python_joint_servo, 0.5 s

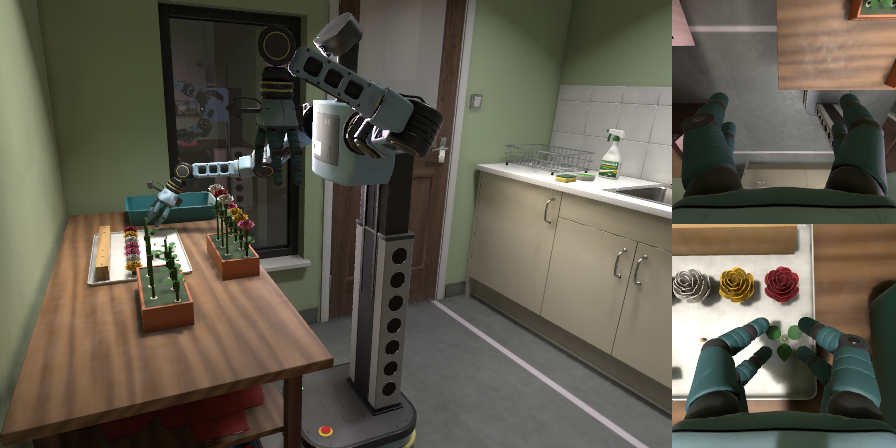R joints 26 43 -7 56 54 -53 67, 595 -527 63, 57 0 -82, 1 -100 0, 29, tips 19 -23 131, 19 23 131, -19 22 131, -19 -22 131. L joints 126 79 -99 94 -81 116 -73, 406 450 418, 0 0 -100, 0 -100 0, 112, tips 19 66 131, 19 -66 131, -19 -66 131, -19 66 131. Torso joints 750. Base. Camera 662 1279 578, -40 -87 -29, -91 41 3
right.servo_j([0.455, 0.743, -0.123, 0.977, 0.945, -0.925, 1.174])
right.gripper.move(0.029)
right.move_thumb(0.019, -0.023, 0.131)
right.move_index(0.019, 0.023, 0.131)
right.move_middle(-0.019, 0.022, 0.131)
right.move_ring(-0.019, -0.022, 0.131)
left.servo_j([2.206, 1.383, -1.728, 1.645, -1.411, 2.027, -1.282])
left.gripper.move(0.112)
left.move_thumb(0.019, 0.066, 0.131)
left.move_index(0.019, -0.066, 0.131)
left.move_middle(-0.019, -0.066, 0.131)
left.move_ring(-0.019, 0.066, 0.131)
torso.move(0.750)
base.move(0.000, 0.000, 0.000)

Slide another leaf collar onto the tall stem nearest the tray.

right.servo_j([0.475, 0.701, -0.128, 0.875, 0.953, -0.857, 1.101])
right.move_middle(-0.019, 0.023, 0.131)
